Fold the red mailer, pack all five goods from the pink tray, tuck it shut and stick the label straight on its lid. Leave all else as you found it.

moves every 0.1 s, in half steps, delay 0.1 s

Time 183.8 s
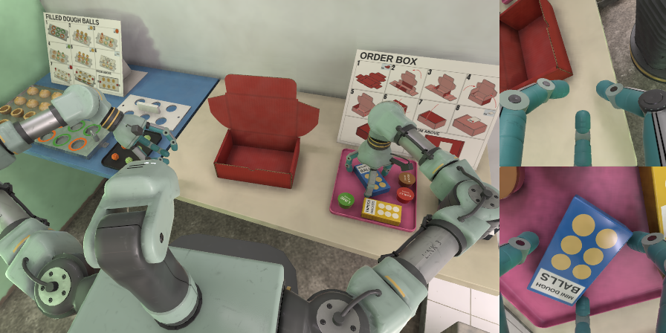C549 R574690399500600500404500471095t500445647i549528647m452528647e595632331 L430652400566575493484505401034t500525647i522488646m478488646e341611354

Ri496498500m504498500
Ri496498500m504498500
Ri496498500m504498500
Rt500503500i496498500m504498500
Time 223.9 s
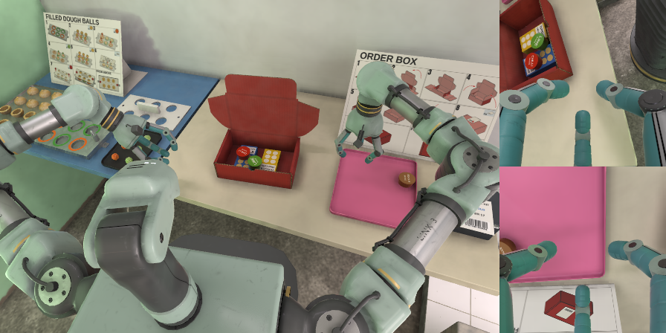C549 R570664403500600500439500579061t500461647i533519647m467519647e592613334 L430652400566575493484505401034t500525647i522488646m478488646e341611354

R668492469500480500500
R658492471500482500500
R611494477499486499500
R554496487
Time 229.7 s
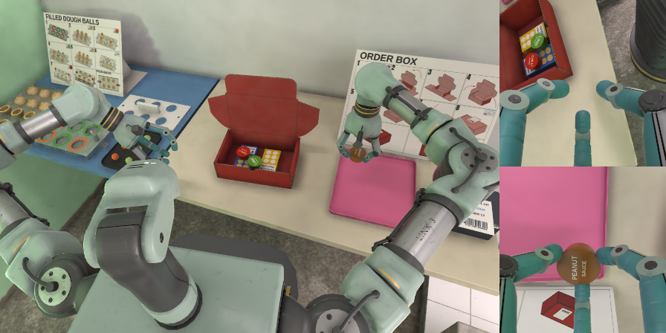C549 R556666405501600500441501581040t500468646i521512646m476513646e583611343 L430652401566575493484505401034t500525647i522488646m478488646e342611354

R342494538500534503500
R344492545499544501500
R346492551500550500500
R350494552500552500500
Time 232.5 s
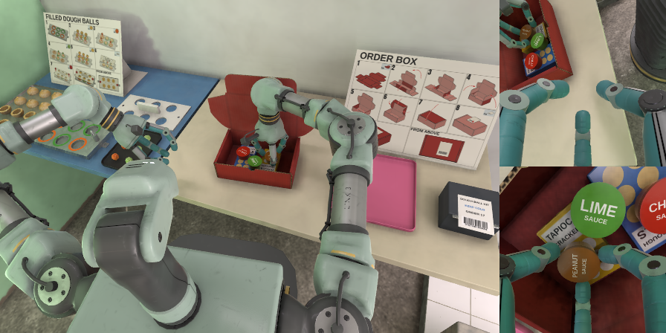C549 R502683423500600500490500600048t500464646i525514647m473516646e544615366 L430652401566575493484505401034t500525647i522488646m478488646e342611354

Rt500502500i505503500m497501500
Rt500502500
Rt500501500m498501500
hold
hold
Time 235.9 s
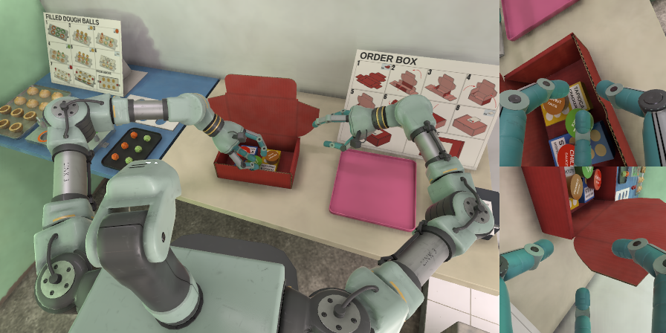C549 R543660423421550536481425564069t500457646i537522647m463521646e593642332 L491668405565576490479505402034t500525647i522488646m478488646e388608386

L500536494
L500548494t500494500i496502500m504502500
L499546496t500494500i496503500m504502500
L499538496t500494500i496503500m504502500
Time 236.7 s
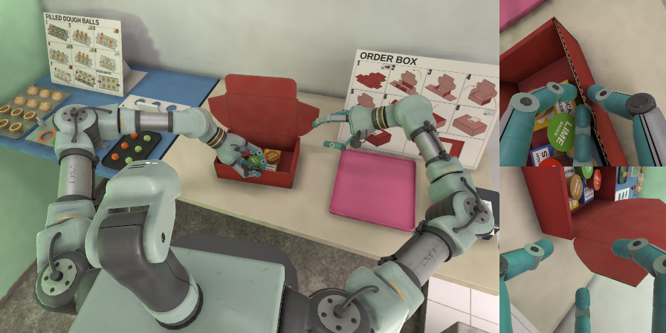C549 R543660423421550536481425564069t500457646i537522647m463521646e593642332 L491679404565576490479505402014t500515646i513493647m487493647e389615388

L499504496i495502500m505502500
Li495503500m505502500
L499498496i495503500m505503500
Li495503500m505503500
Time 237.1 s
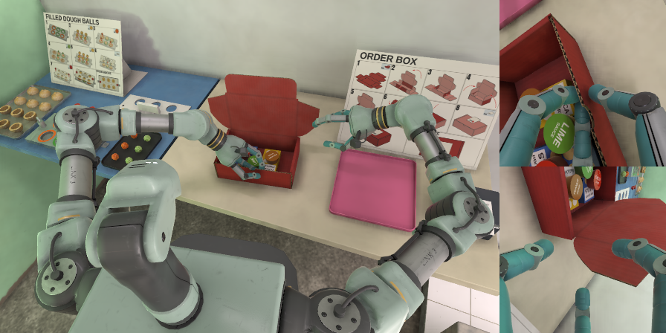C549 R543660423421550536481425564069t500457646i537522647m463521646e593642332 L491680404565576490479505402006t500516646i507496647m493496647e389615388

Lt500499500i498501499m502501499
L497498497t500492497i489506493m510506493
L497500497t500482491i478513483m522513483
L497504497t500499501i499500500m503501500
L499508499t500493496i487507492m513507492
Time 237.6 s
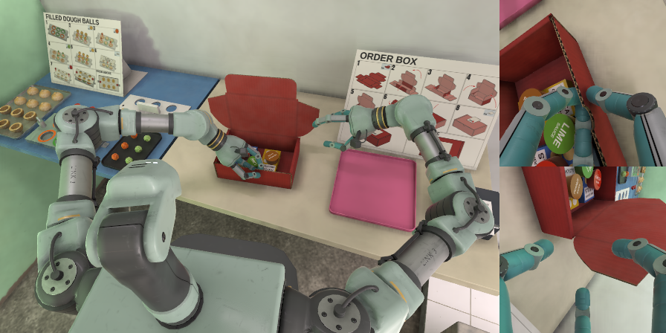C549 R543660423421550536481425564069t500457646i537522647m463521646e593642332 L491680404565575490479505402000t500512645i506498646m495498646e389615388

L499514499t500483489i475513480m524513480
R496498499 L500518497t500475483i467518469m532518469
R482498501 L499520499
R463498502 L497522497t500477485m530517471
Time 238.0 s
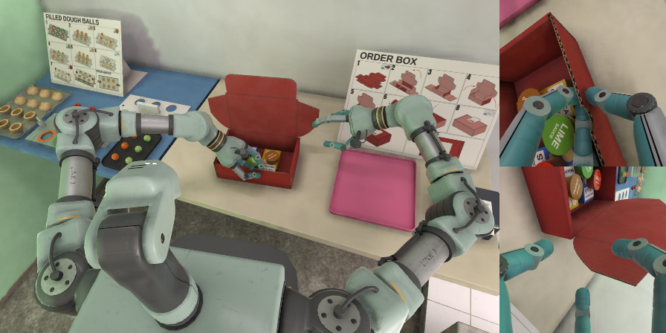C549 R542660423421550536482425564069t500457646i537522647m463521646e592642332 L491681404565575490479506402000t500511644i506498646m496498645e388616388

R450498503 L497522497
R449498505e490498513 L497522497
R461498494 Lm529517472
R475498483
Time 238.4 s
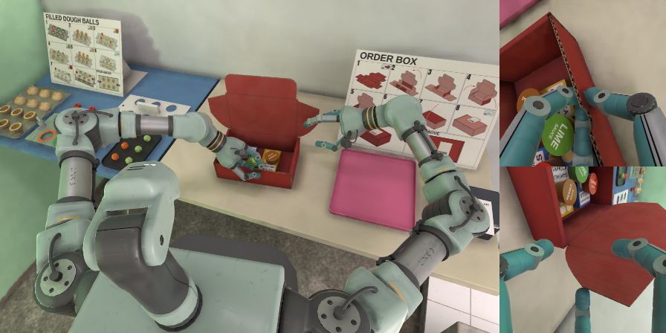C549 R535660424421550536481425564069t500457646i537522647m463521646e591642334 L491681404566575490479506402000t500511644i506498646m497498645e388617388

R485498473
R486498469 L497522497500500503500
R479500467
R472498468m501500501
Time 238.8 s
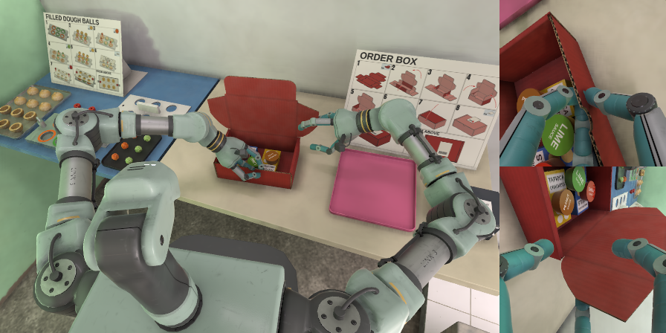C549 R532660419421550536482425564070t500457646i537522647m462522646e594642330 L491681404566575491479506402000t500511644i506498646m497498645e388617388

R464500468
R458500471500500500500
R451500475500510500500m505498500
R440500480500522500500m507497499
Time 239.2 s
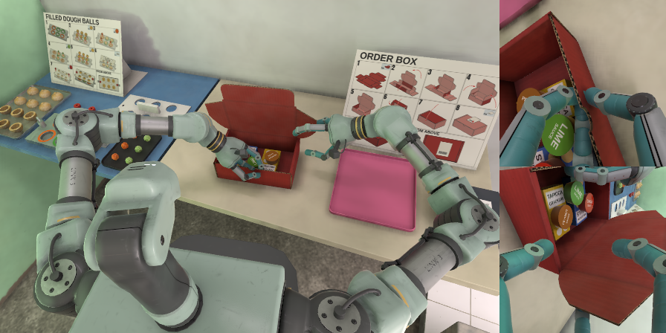C549 R527660415422550537482425564073t500457646i537522647m458524647e596643327 L491681404566575491480506402000t500511644i506498646m497498645e388617388

R432500490500530500500m509497499
R426496499500534500500m509498499
R426496513500534500500m510498499
R427496523501534501500
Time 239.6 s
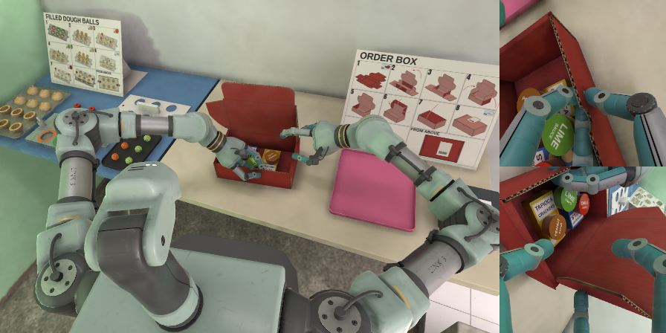C549 R517660414431551551494425566072t500457646i537522647m458522647e596640327 L491681404566575491480506402000t500511644i506498646m497498645e388617388

R436496534501534501500m510499499e467486549
R444494543501534501500m506501500e461490554
R457494550501532501500
R468496550500532500500m501502501
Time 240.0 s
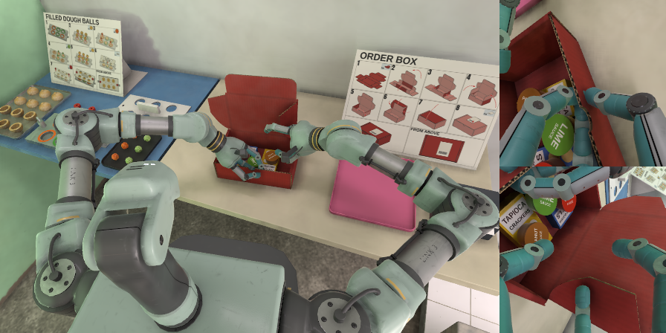C549 R507660420442550564508425566065t500457646i537522647m468519646e590638336 L491681404566575491480506402000t500511644i506498646m497498645e388617388

R478496549500530500500m499502501
R485496545500528500500m497503501
R491498537501522501500m496503501
R497500528500514500500m496503501
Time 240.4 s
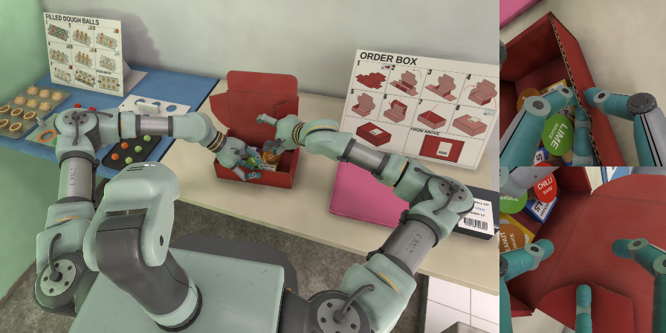C549 R503659428454550573519425564066t500457646i537522647m468520646e584640343 L491681404566574491480506402000t500511644i506498646m497498645e388617388

R500500517500508500500m495503501
Rm495503501
Rm494503501
Rm493504500
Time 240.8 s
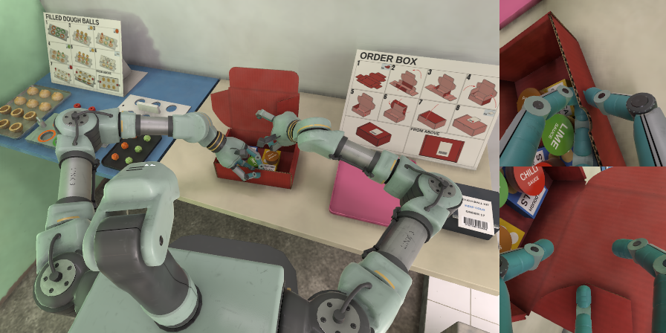C549 R503659431458550575522425562067t500457646i537522647m467521647e582640344 L491681404566574491480506402000t500511644i506498646m497498645e388617388

hold
Rm493504500
Rm493503501
hold
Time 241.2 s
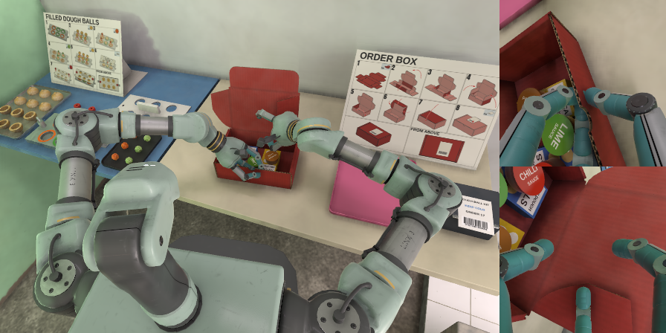C549 R503660431458550575522425562069t500457646i537522647m464522646e582640344 L491681404566574491480506402000t500511644i506498646m497498645e388617388

hold
hold
hold
R500498497
R505496473m494502500
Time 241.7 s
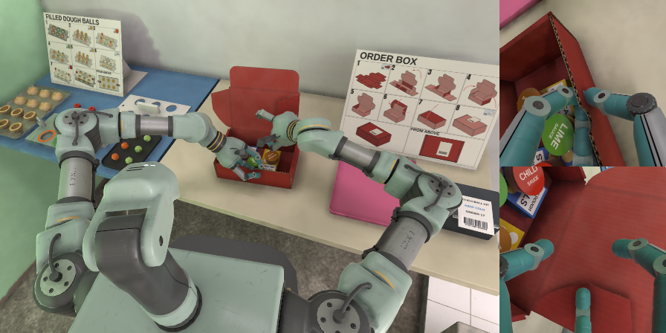C549 R503659431458550575522425562070t500457646i537522647m463522647e582640344 L491681404566574491480506402000t500511644i506498646m497498645e388617388

R508492448
R513490427m496502500
R514488420
R526484420m500501500
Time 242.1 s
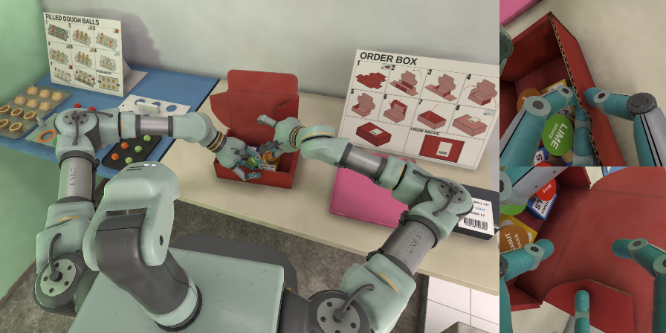C549 R505658421458550576522425562073t500457646i537522647m458523647e588640339 L491681404566574491480506402000t500511644i506498646m497498645e388617388

R535482424m502500500
R547478427m504499500
R548478432m504498500
R535484453
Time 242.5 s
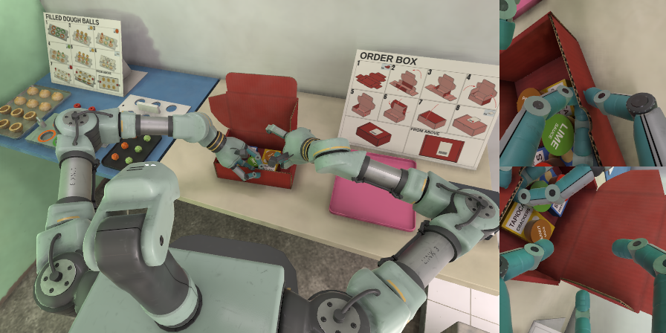C549 R513654406458550576523425562071t500457646i537522647m461523647e596638328 L491681404566574491480506402000t500511644i506498646m497498645e388617388

hold
R503498494m501499500 L497522497
hold
hold
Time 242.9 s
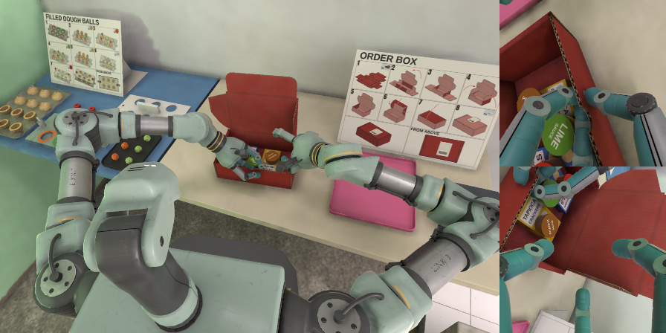C549 R514654405457550575522425562070t500457646i537522647m462522647e598637325 L491681404566574491480506402000t500511644i506498646m497498645e388617388

hold
hold
R501500499
R503500500
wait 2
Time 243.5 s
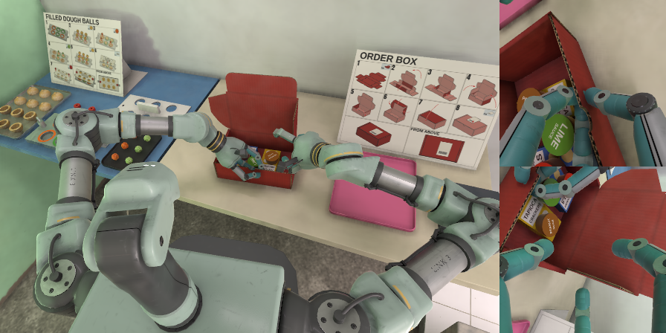C549 R515654405457550575522425562070t500457646i537522647m462522647e599637325 L491681404566574491480506402000t500511644i506498646m497498645e388617388

hold
Rt500504500i496498500m504498500 L497508497t500483490i474514479m523513480
Rt500511500i490494500m511494500 L494496497t500494497i490505494m509505494
Rt500512500i490494500 L496492499500502503500t500501500i501500500m499500500
Rt500511500i490494500m511494500 L496488499t500502500i502499500m499499500
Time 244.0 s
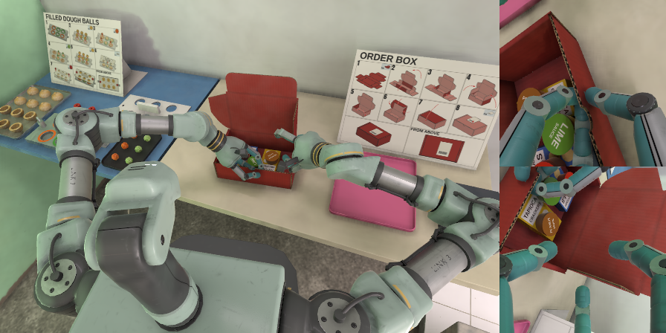C549 R515655405457550575522425563052t500466646i530517647m470517647e599637325 L491681404565575490479505402001t500512645i507497646m495497645e388616388

Rt500502500i496497499m504498499 L496482499t500503500i503499500m498499500
Rt500511496i485491494m516491494 L499474499t500503499i503499499m497499499
Rt500503500i498499500m502498500 L499462499t500514501i513492500m486492500e504480499
Rt500510497i488493495m513493495 L500452500t500522502i520487500m478487501e503474497
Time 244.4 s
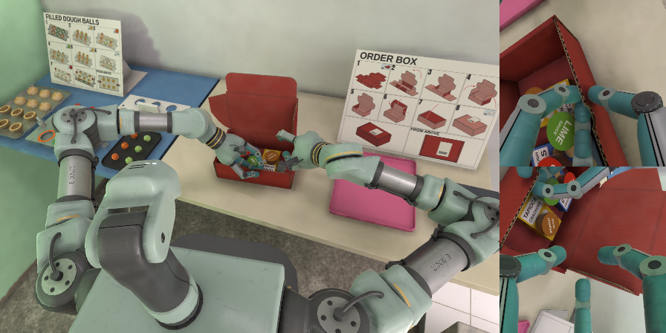C549 R515654405457550575522425562028t500476644i519511644m482511644e599637325 L491677404565575490479505402011t500518644i511495646m491495645e388614387

Rt500498502i503502503m497502503 L500440500t500528502i525484501m473484502e500466494
R492500500496500501500t500503500i495497499m505497499 L493434504503502497500t500519501i519488500m479488501
R459514501473498509500t500510496i487493494m513493494 L451444527516514490500t500508500
R421528504446496519500t500498501i504502501m496502501 L404460556533526482500i505497500
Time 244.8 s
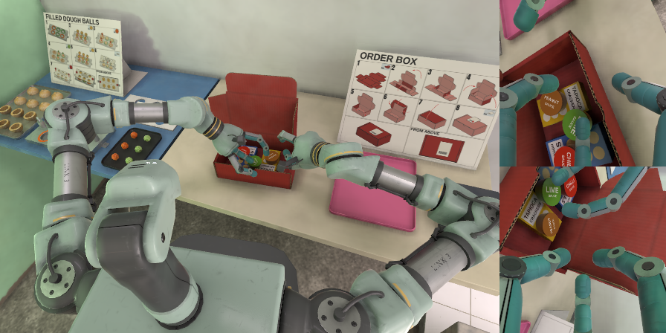C549 R512656405455555571524431569012t500483643i511506642m489506642e598636326 L487666407567574491475511404069t500544647i536479646m464479647e385609386

R392540506426496524500i508504503 L367474578546536475500
R381544509419496525500i511506505 L353478586550538471500t500499500
R382544508416496525500 L353480586550540471500
R391542505422496525500m498501501 L361478586551540473500
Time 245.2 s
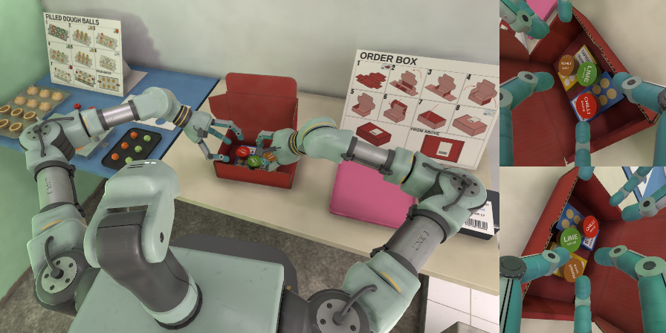C549 R491665406444574538530476592033t500475646i521512646m479512646e585631343 L462662422577564495459543419070t500543646i537479647m463479647e366623379

R425526503444496517500 L379480594551540473500e480570485
R460512499471498511500 L402482600550538474500e524572513
L441490601541532480500e566568534
L475496596534526484500e599554549
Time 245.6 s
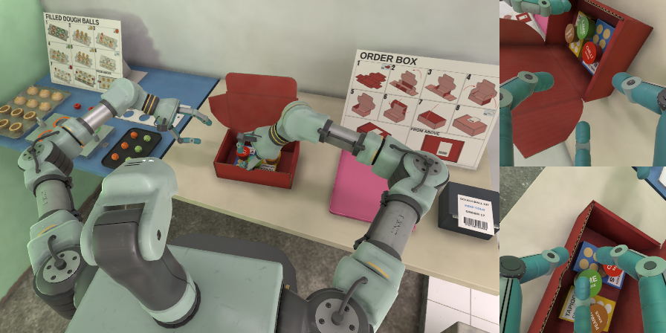C549 R483668406439575523530495595034t500475646i521512646m478512647e576631351 L446660440584553494452568445070t500543646i537479647m463479647e366635378

R503496497 L501498579524518488500e609530553
L508500548514510492500e581514538
hold
hold
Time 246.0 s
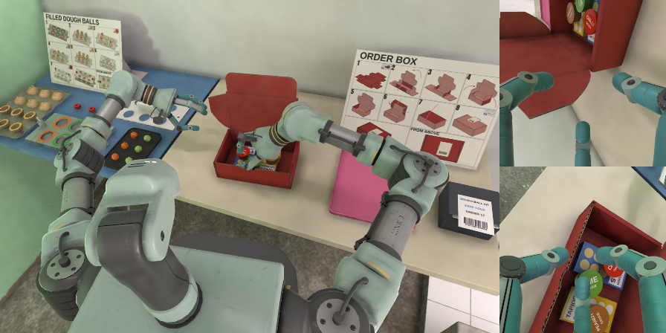C549 R484668407438575523530495595034t500475646i521512646m478512647e576631351 L447660449586550492453575454070t500543646i537479647m463479647e379639385

hold
L504496496
hold
hold
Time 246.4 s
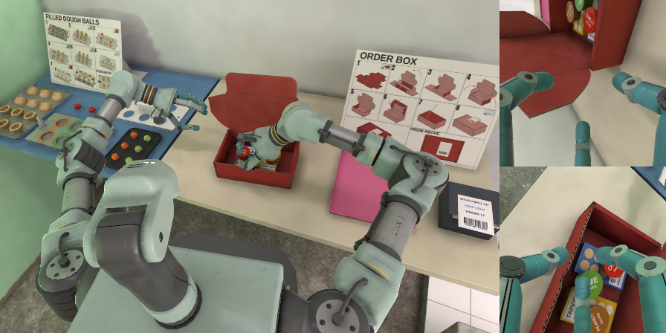C549 R484667407438575523530495595034t500475646i521512646m478512647e576631351 L447660449586550493453575454070t500543646i537479647m463479647e379639385

R503498497
R503498494
hold
hold
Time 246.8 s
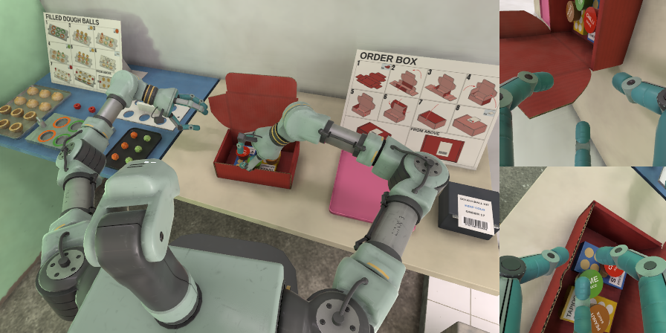C549 R484668406438575523530495595034t500475646i521512646m478512647e576632351 L447660449586550493453575454070t500543646i537479647m463479647e380639385

hold
R499516499t500502500i498499500m502499500
R496536499t500504500i496498500m504498500
R494548497t500504500
R497546497t500504500i496498500m504498500
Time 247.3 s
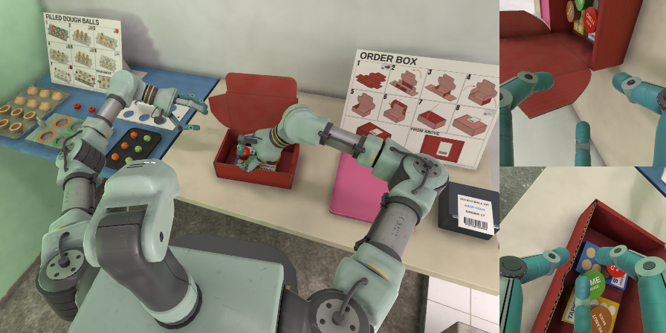C549 R483673406438575523530495595027t500478646i519511646m481511647e576635351 L447660449586550493453575454070t500543646i537479647m463479647e379639385

R499538496t500504500i496498500m504497500
R500530494t500504500i496498500m504497500
R500520494t500504500i496498500m504497500
R501512496t500504500i496498500m505498500
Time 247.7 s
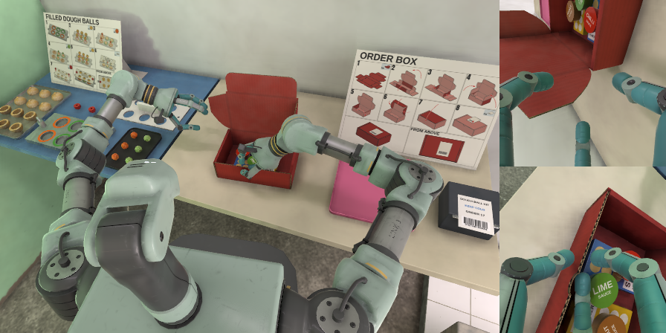C549 R483678406438575523530495595019t500482646i515509647m485508647e576639350 L447660449586550493453575454070t500543646i537479647m463479647e380639385

R501508496500502500500t500504500i496498500m505498500
Rt500504500i496497500m505498500
Rt500504500i496497500m505497500
R499498496t500504500i496497500m505497500
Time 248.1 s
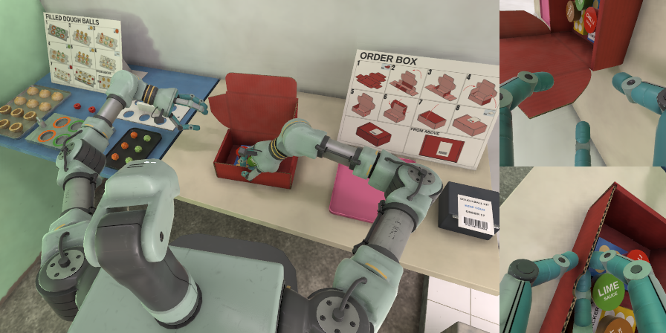C549 R483680406439575524531495595009t500487646i511506647m490506647e576640350 L447660449586550493453575454070t500543646i537479647m463479647e379639385

Rt500504500i495497499m505497499
Rt500499500i495497499m500499499
Rt500505498i493495496m507495496
R500500497t500516491i481488486m520487485
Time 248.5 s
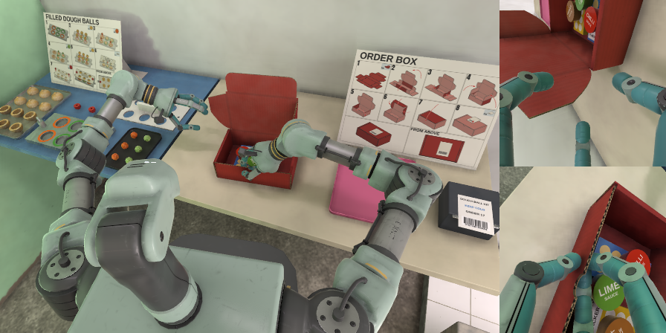C549 R483680406439575524531495595004t500488647i508505647m492505647e576640350 L447660449586550493453575454070t500543646i537479647m463479647e380639385

R501504496t500525484i472483475m531481474
R501508496t500527481i469481471m532480470
R503512497i469481471
R503518497m530481471 L504496496
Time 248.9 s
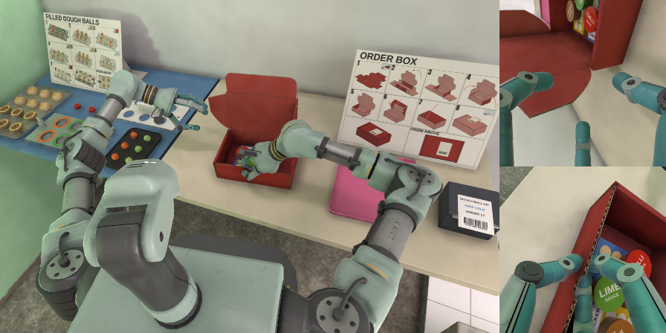C549 R483681405438575524531495595000t500491645i506504646m496504646e576640350 L447660449586550493453575454070t500543646i537479647m463479647e379639385

R503520497t500525483 L519498490
R503524497 L534498487e514518503
R501524499 L547500483e518526505
R501524499 L547498483e520530503
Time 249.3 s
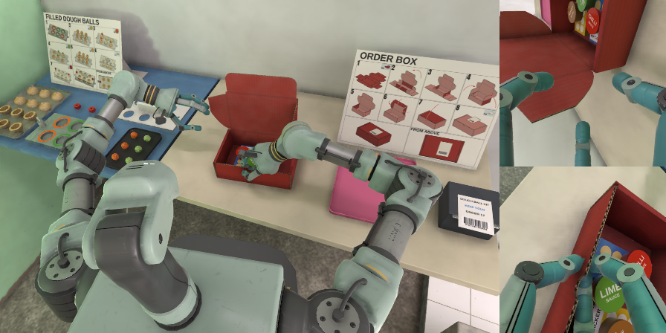C549 R483681405438574524531495595000t500492645i506504646m496504645e576641349 L450660447586550493453575454070t500543646i537479647m463479647e380641385

L532498478e507524502
Rm530481471 L512498475500502500500
R501524499 L499498467
L496496465
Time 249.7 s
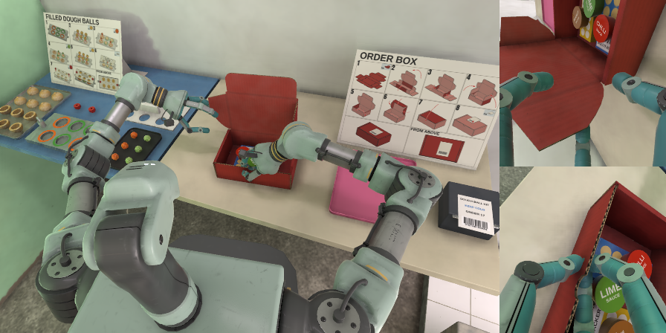C549 R483681405438574524531495595000t500492645i506504646m496504645e576641350 L455660443586550492452575454070t500543646i537479647m463479647e379645383

L502496459500500500500
L508496456m501500500
L515496455m502500500
L521498455500498500500
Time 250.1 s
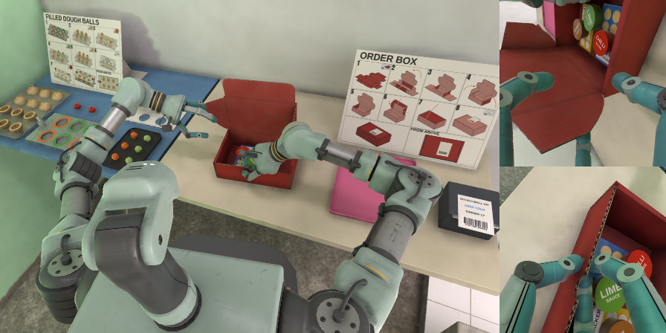C549 R483681405438574524531495595000t500492645i506504646m496504645e576641350 L456659437586550493452575454072t500543646i537479647m460478647e373647380

L532498455500490500500m505501500
L542500457500478500500
L555500459500470500500m508502500
L563498464499466499500m509502499
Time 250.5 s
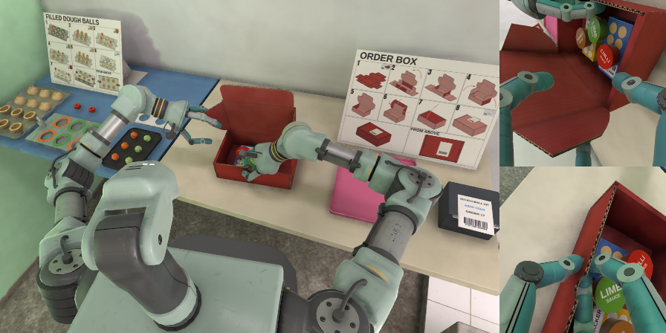C549 R483681405438574524531495595000t500492645i506504646m496504645e576641349 L461659429586551503457575449073t500543646i537479647m458478647e367649376

L571498476499466499500m510502499
L574498487499466499500m511502499
L575496500500466500500m511502499
L569496511501466499500
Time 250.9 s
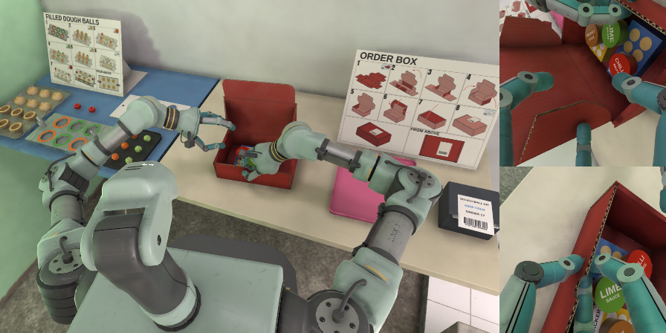C549 R483681405438574524531495595000t500492645i506504646m496504645e576641350 L473659427584551521469574441068t500543646i537479647m465480646e368649377

L560496522501468499500
L553496529501470499500m502498501
L545498532500472500500m500497501
L536498532500474500500m498497501
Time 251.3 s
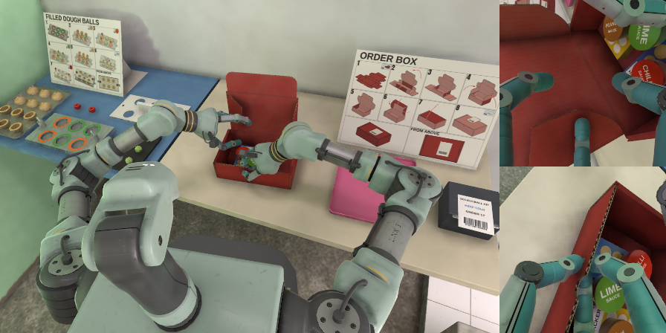C549 R483681405438574524531495595000t500492645i506504646m496504645e576641350 L482659432579550536481575436065t500543646i537479647m469481646e376649381

L526500527500478500500m496497501
L517500523501484499500m495497501
L508500514m495497501
Lm495496501
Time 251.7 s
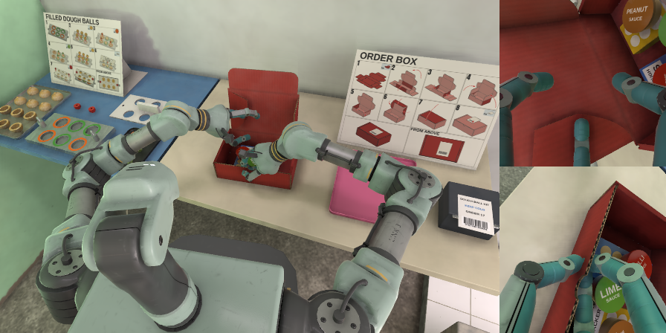C549 R483681405438574524531495595000t500492645i506504646m496504645e576641350 L486659436575550544488575435067t500543646i537479647m467480646e380650383

Lm494496501
Lm493496501
Lm492496500
Lm492496500
